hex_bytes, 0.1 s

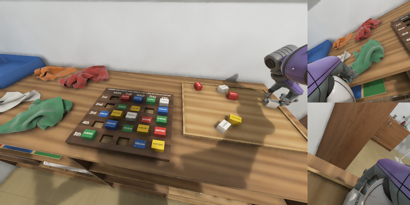R 574 364 385, 0 100 -1, 93 0 -36, 44, tips 15 17 125, 23 76 126, 6 76 125, -10 41 66. L -499 215 17, 0 100 0, 18 0 -98, 96, tips 15 12 123, 21 -106 124, 4 -106 125, -13 -107 122. Base. Head -10 44. Camera 1208, 0 70 71, 100 0 0

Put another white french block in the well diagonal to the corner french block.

800800800800800800BE37FF80F8008007EF8008007F0800800800800800800800800800800000800800800800800800800800800800800800800800800800800
